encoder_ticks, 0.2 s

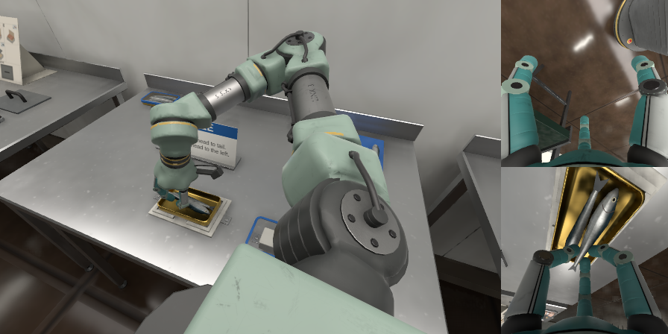R joints 112 68 -121 133 -128 83 132, 402 -315 53, 23 2 -97, -1 100 1, 14, tips 0 -17 147, 13 8 146, -11 8 146. L joints 109 23 67 110 27 121 91, 164 587 233, 0 0 -100, 0 -100 0, 142, tips 0 82 147, 71 -41 147, -71 -41 147. Torso joints 343. Base. Head -62 44. Camera 63 -73 522, 34 -64 -69, -88 -47 0
3317,2822,666,3561,593,2987,3552,14,0,-17,147,13,8,146,-11,8,146,3285,2306,2815,3305,2357,3420,3081,142,0,82,147,71,-41,147,-71,-41,147,343,0,0,2048,1342,2548

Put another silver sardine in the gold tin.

3302,2821,665,3557,586,2976,3558,0,0,-10,144,12,4,145,-10,4,145,3285,2306,2815,3305,2357,3420,3081,142,0,82,147,71,-41,147,-71,-41,147,343,0,0,2048,1343,2548
